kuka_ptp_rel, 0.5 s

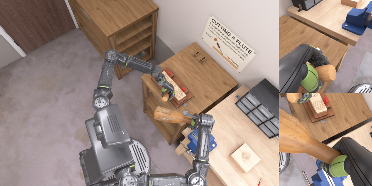R joints 88 23 -73 83 88 -93 16, 492 -57 1071, -36 -23 -91, 63 66 -41, 0, tips 13 52 118, 20 40 121, 5 35 117, -11 44 118, -30 48 109. L joints 94 65 -104 105 108 -45 21, 459 198 989, -32 -40 -86, -91 37 16, 25, tips -13 -25 119, 22 -62 124, 5 -68 125, -12 -74 122, -26 -70 109. Torso joints 455. Base. Camera 107 -254 2278, 14 39 -91, 93 -37 -2

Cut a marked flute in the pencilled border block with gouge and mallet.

R: PTP_REL {A1 -1.12, A2 -13.47, A3 -6.76, A4 -13.30, A5 -15.39, A6 7.85, A7 15.43}
L: PTP_REL {A1 -0.05, A2 0.05, A3 -0.06, A4 0.27, A5 -0.29, A6 0.15, A7 0.28}
L: GRIP(7.7)
